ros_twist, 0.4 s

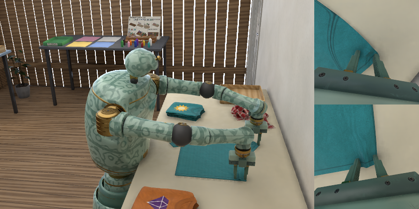R 641 -47 14, 0 0 -100, 98 20 0, 33. L 670 279 15, -1 0 -100, 98 19 0, 34. Base. Camera 745 -1338 919, -33 86 -40, 94 35 -3

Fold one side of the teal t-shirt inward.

right_twist: {linear: {x: -0.011, y: -0.004, z: 0.000}, angular: {x: 0.00, y: 0.01, z: 0.00}}
right_gripper: {position: 0.022}
left_twist: {linear: {x: -0.012, y: -0.002, z: -0.001}, angular: {x: -0.01, y: 0.00, z: 0.01}}
left_gripper: {position: 0.022}
cmd_vel: {linear: {x: 0.000, y: 0.000}, angular: {z: 0.000}}
